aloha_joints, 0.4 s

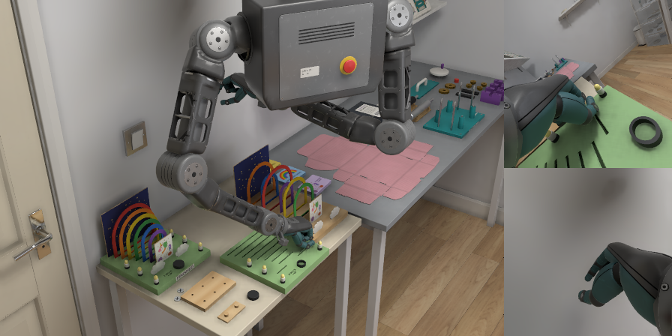R joints -20 3 -42 120 -9 -15 13, 378 132 403, 51 60 -61, 62 24 75, 11, tips 15 29 124, 15 65 126, 6 44 74, -10 40 66. L joints -26 29 -61 85 -6 4 -8, 26 -4 17, 10 -26 -96, -27 92 -27, 0, tips 35 -65 102, 21 -42 64, 5 -40 64, -9 -38 58. Torso joints 711. Base. Camera -1454 685 1244, 82 -29 -50, -35 -94 -3
[-0.448, 0.502, -1.058, 1.481, -0.100, 0.074, -0.145, 0.00, 0.035, -0.065, 0.102, 0.021, -0.042, 0.064, 0.005, -0.040, 0.064, -0.009, -0.038, 0.058, -0.343, 0.050, -0.732, 2.092, -0.164, -0.262, 0.220, 0.11, 0.015, 0.029, 0.124, 0.015, 0.065, 0.126, 0.006, 0.044, 0.074, -0.010, 0.040, 0.066, 0.711, 0.000, 0.000, 0.000]

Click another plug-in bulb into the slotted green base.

[-0.428, 0.518, -1.084, 1.492, -0.084, 0.035, -0.123, 0.00, 0.034, -0.065, 0.102, 0.021, -0.042, 0.064, 0.006, -0.040, 0.065, -0.010, -0.038, 0.059, -0.343, 0.048, -0.734, 2.096, -0.165, -0.268, 0.219, 0.12, 0.015, 0.029, 0.124, 0.015, 0.065, 0.126, 0.006, 0.044, 0.074, -0.010, 0.041, 0.065, 0.709, 0.000, 0.000, 0.000]
